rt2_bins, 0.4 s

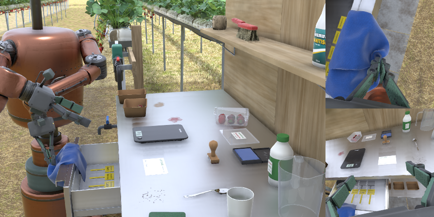R 792 -398 1101, 44 72 -53, 85 -53 -1, 138. L 458 -318 819, 37 -8 -92, -67 -71 -20, 2. Camera 1706 -1161 1484, -59 75 -30, 79 61 -2

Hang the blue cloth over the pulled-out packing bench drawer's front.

0 128 128 128 128 128 128 0 123 123 136 128 128 128 178
